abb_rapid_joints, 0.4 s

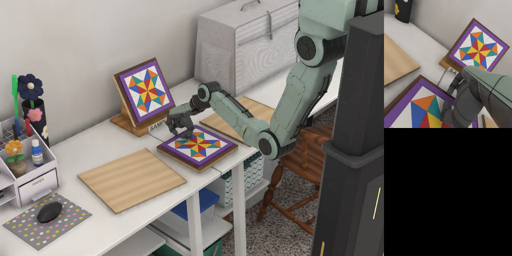R joints 1 13 89 8 -66 -10, 668 34 27, 0 4 -100, 99 15 0, 8, tips 22 36 128, 24 73 131, 8 54 76, -14 51 67. Torso joints 624. Base. Camera -896 1241 1283, 66 -54 -53, -63 -78 1
MoveAbsJ [1.4,13.1,89.0,8.2,-65.8,-10.0], vmax, fine, tool0;
g_MoveTo 8.3;
Set_thumb [21.5,36.1,128.3];
Set_index [23.9,72.9,131.3];
Set_middle [8.4,54.1,76.2];
Set_ring [-13.5,51.3,66.9];
Set_torso [623.8];
Set_base [0.0,0.0,0.0];

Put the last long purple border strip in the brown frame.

MoveAbsJ [1.4,13.3,91.8,8.0,-68.8,-9.5], vmax, fine, tool0;
g_MoveTo 6.7;
Set_thumb [22.5,38.0,128.9];
Set_index [23.9,73.9,130.3];
Set_middle [8.4,53.4,83.5];
Set_ring [-13.5,49.7,73.1];
Set_base [-0.2,0.0,0.0];
